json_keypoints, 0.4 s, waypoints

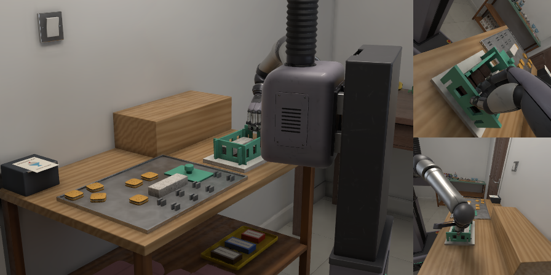R 308 -558 884, -6 -3 -100, 13 99 -4, 0, tips 14 34 104, 18 48 105, 4 46 103, -10 57 102. Base. Camera -227 1186 1421, 37 -88 -30, -92 -38 -1
{"arm": {"points": [315.0, -554.2, 1003.3, 306.6, -568.3, 884.0, 309.2, -548.3, 883.2], "thumb": [13.6, 34.4, 104.3], "index": [18.0, 48.3, 104.5], "middle": [4.3, 46.1, 102.7], "ring": [-10.3, 57.2, 102.4]}, "base": [0.0, 0.0, 0.000]}

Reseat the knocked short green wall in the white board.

{"arm": {"points": [328.3, -565.6, 1005.5, 317.1, -576.8, 886.1, 321.1, -557.2, 885.6], "thumb": [14.6, 58.3, 92.6], "index": [17.3, 39.2, 101.0], "middle": [4.3, 35.6, 96.8], "ring": [-10.3, 57.1, 102.4]}}
